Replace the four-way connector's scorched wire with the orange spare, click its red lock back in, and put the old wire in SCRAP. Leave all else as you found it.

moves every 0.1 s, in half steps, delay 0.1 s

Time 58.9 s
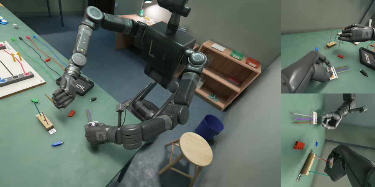C541 R439621350440553440564486425000t518541606i519553608m507545563r490542556l478542551e449566469 L480635342472567569591495542000t515466625i521441625m505463571r491465564l480465559e577617364

R532508515493532472500
R531506514493532472500
R530508515493530472500
R530508515493530472500
R528508516493532472500
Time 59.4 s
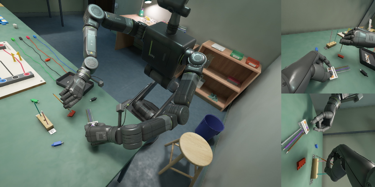C541 R446624354440564453537470412000t518541606i519553608m507545563r490542556l478542551e450563467 L480634342472567569591495541000t515466625i521441625m505463571r491465564l480465559e577618364

R530508515493532472500
R530508515493530472500e507506487
R528508513495530474500e507508487
R527506515495532474500e509510483 L501498504
R528508516493532472500e506516485 L501500507
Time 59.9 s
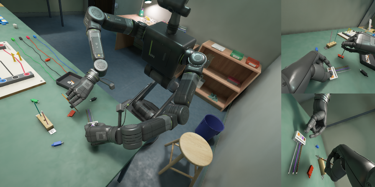C541 R453627358445576464504460409000t518541606i519553608m507545563r490542556l478542551e451565464 L480634342472567569591495542000t515466625i521441625m505463571r491465564l480465559e577617364

R528508516493530472500 L497500510
R528510516493530472500 L496500514
R527508515493532472500 L493502521
R526508517493532472500 L493504523
R526508517495532474500e509514485 L493506523501500502500
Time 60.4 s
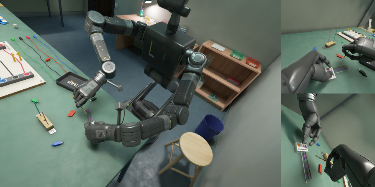C541 R460630361456586473470458415000t518541606i519553608m507545563r490542556l478542551e453569461 L479635345472567569591495541000t515466625i521441625m505463571r491465564l480465559e578619365

R525508516495530474500e510512484 L493504521
R527508515493530472500 L496506514
R526510517493532472500 L499510508
R526508517493532472500 L501512504
R526508517495530474500 L501512502
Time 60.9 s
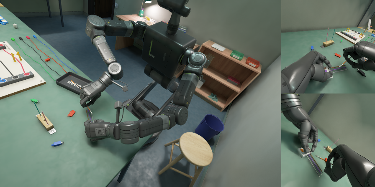C541 R467633365471593478439464429000t518541606i519553608m507545563r490542556l478542551e454573458 L478638348472566569591495542000t515466625i521441625m505463571r491465564l480465559e578621366

R525508516495530474500 L502512499
R525512516495530474500e509518488 L504518499t498500500
R520516512495530474500 L504522502t494500499
R516520508494526477500 L502526503t491501499
R511526501495520481500 L502530503t491502499
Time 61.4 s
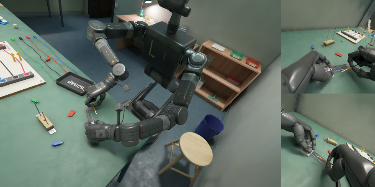C541 R474637369487597478417477449000t518541606i519553608m507545563r490542556l478542551e456578456 L479639347471566569591496542000t520466624i521441625m505463571r491465564l480465559e578622367

R505528496497514487500 L502532503t491503500
R501524494498510491500 Lt492501500
R499516496498506494500 Li499498501
hold
Lt494501501
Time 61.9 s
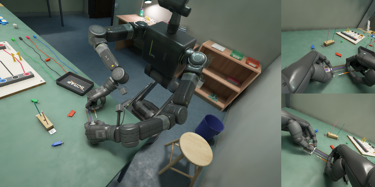C541 R475643368494597477411485458000t518541606i519553608m507545563r490542556l478542551e457584454 L479640347470565570591497542000t521467624i522442625m505463571r491465564l480465559e577622367

R500498500500500500500
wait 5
R497498500
hold
hold
hold
R498500497503500500500
R497504492505502503500
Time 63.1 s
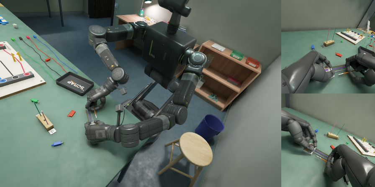C541 R475643368494597477411485458000t518541606i519553608m507545563r490542556l478542551e457585454 L478640347470565570591497542000t522466624i522442625m505463571r491465564l480465559e577622367

R497506487508502504500
R500508484509500505500
R500506484508500504500
R503504485
R505500483
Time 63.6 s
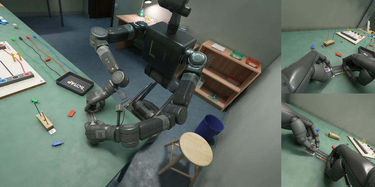C541 R475644365491598483411484457000t518541606i519553608m507545563r490542556l478542551e461585450 L478640347470565570591497542000t522466624i522442625m505463571r491465564l480465559e577622367

R506498485e514494486
R506498488
R504498492
hold
hold
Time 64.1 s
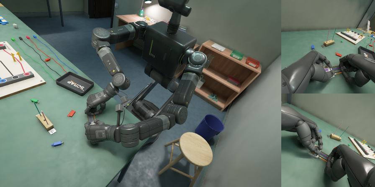C541 R476644362491598483411484458000t518541606i519553608m507545563r490542556l478542551e464584448 L478640347470565570591497542000t522466624i522442625m505463571r491465564l480465559e577622367

hold
R500500497
R504500492
R507500487500502500500
R509500483 L503530508
R511500481 L503530510
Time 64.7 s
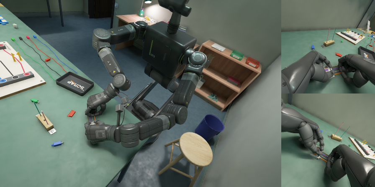C541 R477644360491598483411484458000t518541606i519553608m507545563r490542556l478542551e466585446 L478640347470565570591497542000t522466624i522442625m505463571r491465564l480465559e577622367

R511500481 L503532513
R510498484 L501532517
R509498485500500500500 L500532520
R509498485 L501530517
R512498483 L501526517t495501500i499496501
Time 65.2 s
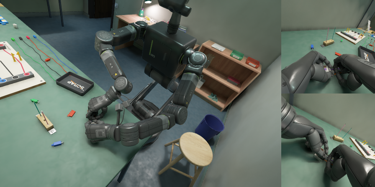C541 R479645356490598484410484459000t518541606i519553608m507545563r490542556l478542551e469586443 L478640348470566569591497542000t521466624i521443625m505463571r491465564l480465559e578623367

R510498484e514516492
R510494487e511518494 Li499496501
Li500496501
Li501496501
Lt498503501i501495501
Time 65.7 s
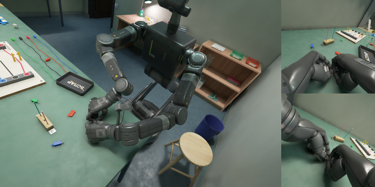C541 R480645355490598484410485460000t518541606i519553608m507545563r490542556l478542551e471588442 L479641348471566569591496542000t518462623i520441625m505463571r491465564l480465559e578623367

Li502496501
Li501496501
L497520515i501497501
Li500498501
R508494494 Lt499502501i499498501
R506494498e502508499 L497518512
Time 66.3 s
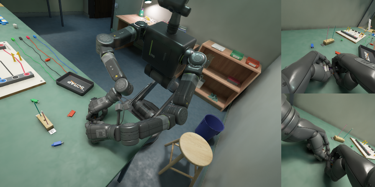C541 R480645354490598484410484460000t518541606i519553608m507545563r490542556l478542551e471588442 L479641348471566569591496542000t519461623i522441625m505463571r491465564l480465559e578623367

R504494502e498514504 L497520510
R499494508e493516508 L499520506i499499500
R496494514e490510510 L501518502
R492494516 L503518498
R491498515 L505516496t498501501i500498501
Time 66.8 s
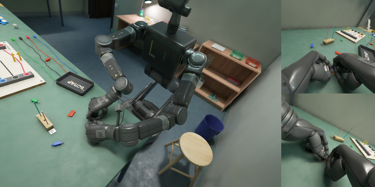C541 R479645356491598484410485459000t518541606i519553608m507545563r490542556l478542551e470591444 L479641348471566569591496541000t521462623i521442625m505463571r491465564l480465559e578623367

L505516493l501499501
Li500497501
Lt497502500i500498501
R498498501
Ll500499502
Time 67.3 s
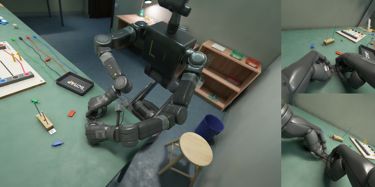C541 R478645357490598484410484459000t518541606i519553608m507545563r490542556l478542551e468591445 L479642347471567569591497541000t522462623i521442626m505463571r491465564l481465559e578622367

hold
Ll500500502
hold
L504514499
L504510499
L504506499
L504494499
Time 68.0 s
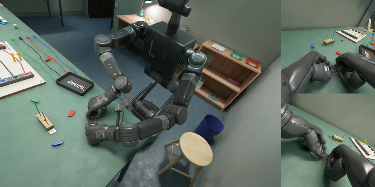C541 R478644357490598484410484459000t518541606i519553608m507545563r490542556l478542551e468591445 L479642347471567569591496542000t522462623i522442626m505463571r491465564l481465559e578623367

L502484499
L502472499i500499500
L500464497
L503468490500502500500
L505476483500504500500
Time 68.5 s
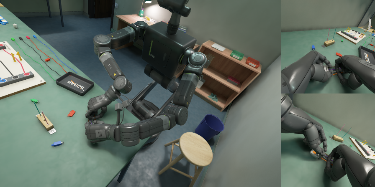C541 R478644357490598484410484459000t518541606i519553608m507545563r490542556l478542551e468591445 L479637346472567569591495541000t519463624i521440626m505463571r491465564l480465560e577620366

L507484479500506500500
L508490484500506500500
L505494491
L503498498
L500498500
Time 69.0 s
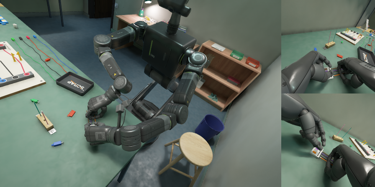C541 R478644357490598484410484459000t518541606i519553608m507545563r490542556l478542551e468591445 L480634342475566570592495538000t519464624i521440626m505463571r491465564l480465560e575616364

hold
hold
hold
Lt496502501
hold
Rt502519486r500501499l500500499
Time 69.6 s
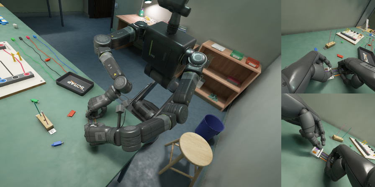C541 R478645357490598484410484459000t518541606i519553608m507545563r490542556l478542551e468591445 L480634342475566570592495538000t518464624i521440626m505463571r491465564l480465560e575616364

hold
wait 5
L501500504
L498504507499502498500
L496508508499504498500
L495512509
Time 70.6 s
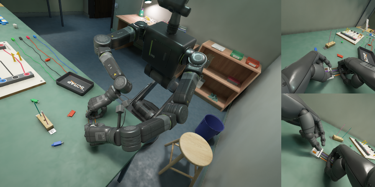C541 R478645357490598484410484459000t518541606i519553608m507545563r490543555l478542550e468591445 L480635342475567570592495538000t515466625i521440626m505463571r491465564l480465560e575616364

L496514508500504500500
L498516507
L501512504
L501512502
L503514500
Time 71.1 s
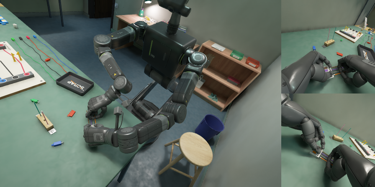C541 R478645357490598484410484459000t518541606i519553608m507545563r490543555l478542550e468591445 L480638343477567571593495535000t516465625i521440626m505463571r491465564l480465560e573616365

L503520500t497501500
L504526502t493502500
L502530503t492503500
L502532506t491505501i499499500
L502534506t490507501i499497500
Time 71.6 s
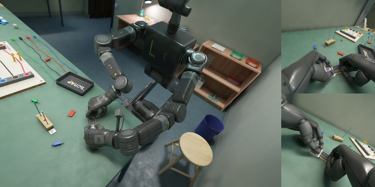C541 R479644357490598484410484459000t518541606i519553608m507545563r490543555l478542550e468591445 L480640342476566571593496535000t522465624i522440626m505463571r491465564l480465560e573616365

hold
Lt492503500i500498500
hold
Lt494503501
hold
L505530506
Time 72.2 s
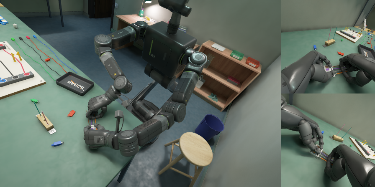C541 R478645357490598484410484459000t518541606i519553608m507545563r490543555l478542550e468591445 L480640342476566571593496535000t523467624i523441625m505463571r491465564l480465560e572616366

hold
R500498500
R502498496500502500500
R504498489500504500500
R506498485500506500500
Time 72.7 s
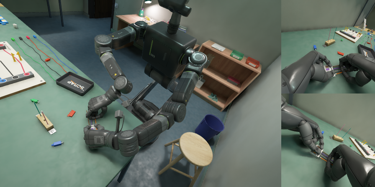C541 R479645357490598484410484459000t518541606i519553608m507545563r490543555l478542550e469591445 L480640342476566571594496535000t523467624i523441625m505463571r491465564l480465560e572616366

R509498483 L503530508
R509498483499504498500 L503530513
R508498484 L502530516
R506500485 L500530520
R510498484 L500530523
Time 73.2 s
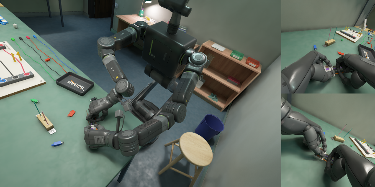C541 R480644353490598484408485463000t517541606i519553608m507545563r490543555l478542550e473592441 L480640342475566571593496536000t523466624i523440625m505463571r491465564l480465560e573617366

R512498480500498500500 L499532524
R514498479 L499532524
R512498480
R512498483t507518487i504482486
Rt507515490i504485489r500500501l501500501
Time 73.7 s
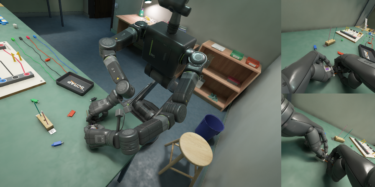C541 R481645351490598485408485464000t513541606i519553608m507545563r490543555l478542550e476592440 L480640342475566570593496536000t521465624i522439625m505463571r491465564l480465560e574617366

Rt507512492i503487491m500500501
Rt506510494i502490493m500500502r500499502l501500502
Rt506507496i502493495m500499503r500499503l500499502
Rt505505497i501494496m500499503r500499503l500499503
L499532524
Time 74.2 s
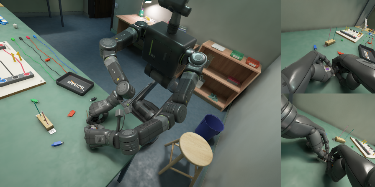C541 R481645350490598484408485463000t515540606i520553608m507544566r490542559l478541553e477592439 L480640342475566571593496536000t522465624i522440625m505463571r491465564l480465560e574617366

Rt503507496i500493496m500500502r500499502
Rt502508495
Rt502509495 Lt495505501
R503498500t502510494i502492496 L498532520
R501498502 L498532517
R499498506t501510493i501491495r500501499 L500532513
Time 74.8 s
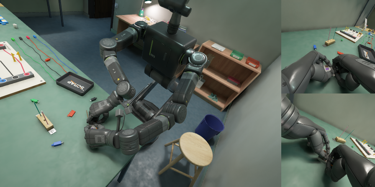C541 R482645350490598484408485463000t517540607i520553608m507544568r490541561l478540555e477592439 L480640343475566571593496536000t522465624i522440625m505463571r491465564l480465560e574618366

R499500506t500512492 L500532510t496503501
Rt502512492i499492495m500500499 L501532507t497502501
R500500503t502513492 L502530503
Ri499491495l501500499 L504530502
R497500502t503512493i502489493r500500499
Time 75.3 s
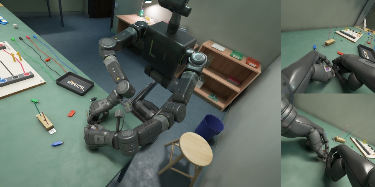C541 R481644351490598484409485462000t516542606i520551607m507544567r490542560l478540555e475592440 L480640342476566571594496535000t523466624i523441625m505463571r491465564l480465560e573617366

Rt504513493m500500499l500500499 L504530502
Rt504514492i503488492
Rt504514491
Rt504515491i503487491r499500499
Rt504513492i503488492m500501498r499501498l500501498
Rt503508495i502493495m500500497r500501497
Rt502503498i501497498m500500497l500501498
R497502500t502500499i501500500m500501498r500501498l500501498
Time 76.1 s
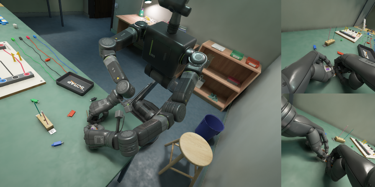C541 R481644351490598484409485462000t516542606i519551607m507544564r490542557l478541552e475592440 L480640342476566571594497535000t523466624i523441625m505463571r491465564l480465560e572616366

Rm500501501r500500501l501500500
Rm500500503r500499502l501499502
Rm500499504r500499503l501499503
Rr500499503l500499503
Rm500500502
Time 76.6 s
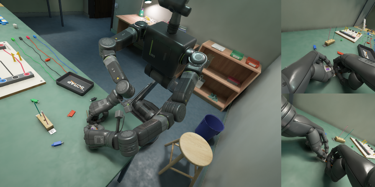C541 R481644351490598484409485462000t517541605i520552607m507544566r490542558l479541553e475592440 L480640342476566571594497535000t523466624i523441625m505463571r491465564l480465560e572616366

R498502501m500500501
R498502504
R497500505
R497500505m500500501
R497500505t501508496i501493496r500500501
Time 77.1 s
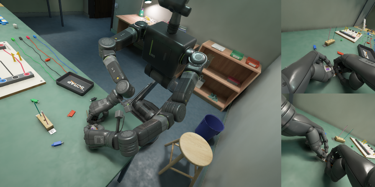C541 R481645352490598484409485462000t517540605i520552607m507544567r490541560l478540554e475592440 L480640342476566572594497535000t523466624i523441625m505463571r491465564l480465560e572616366

Rm500500499r500500499
Rt501505498i499497498l501500499
Ri496498499
Ri497497498
Rt502505498i500495498
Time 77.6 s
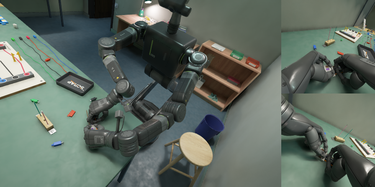C541 R481645352490598484409485462000t517541605i520552607m507544567r490541559l479540554e474592441 L480640342476566571594497535000t523466624i523441625m505463571r491465564l480465560e572616366

Rt502507497i501494497
Ri501493496
Rt502508496i500493496
hold
R497498500t501504497i497496497m500500502r500500502l500500502
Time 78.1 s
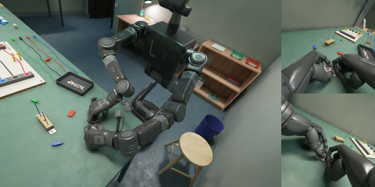C541 R481645352490598484409485462000t517542606i523551607m507544567r490541559l479540554e474592441 L480640342476566571594497535000t523466624i523441625m505463571r491465564l480465560e572616366

R497496500t501499500i497501499m500499505l500499504
Rt501495501i497505501m500500506r500497504l500499503
Ri499506500m500500505r500498504
R500496503497502500500l500500502
R500494503492504499500
